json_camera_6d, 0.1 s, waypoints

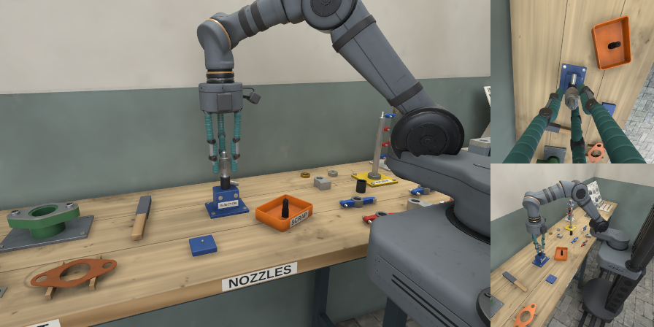R -52 4 720, 2 95 32, 94 9 -32, 36. Base. Camera 354, -2 -95 -32
{"arm": {"position": [-0.052, 0.004, 0.720], "rotation": [0.330, -0.307, 0.893, 0.944, 0.087, -0.319], "gripper": 0.036}, "base": [0.000, 0.000, 0.000]}

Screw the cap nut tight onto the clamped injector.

{"arm": {"position": [-0.053, 0.004, 0.721], "rotation": [0.008, -0.317, 0.948, 1.000, -0.014, -0.013], "gripper": 0.019}, "base": [0.000, 0.000, 0.000]}
